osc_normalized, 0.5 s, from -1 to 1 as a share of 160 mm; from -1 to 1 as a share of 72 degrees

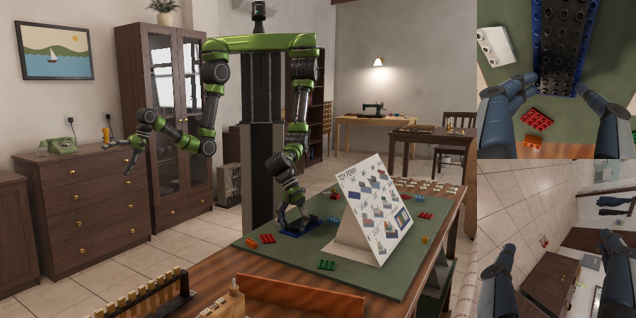R 467 -593 1056, 61 -60 -52, 36 -38 85, 126, tips 0 -75 146, 12 74 147, -12 74 147. L 622 159 841, -2 -2 -100, 57 82 -2, 58, tips 0 38 145, 12 -37 146, -12 -37 146. Base. Camera 1843 134 1350, -97 -14 -20, -13 99 -3

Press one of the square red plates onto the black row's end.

[0.000, 0.000, 0.000, 0.000, 0.000, 0.000, -1.00, 0.000, 0.000, 0.000, 0.000, 0.000, 0.000, 0.000, 0.000, 0.000, -0.003, 0.004, 0.112, 0.000, 0.000, 0.000, 0.07, 0.000, 0.000, 0.000, 0.000, 0.000, 0.000, 0.000, 0.000, 0.000, 0.000, 0.000, 0.000]
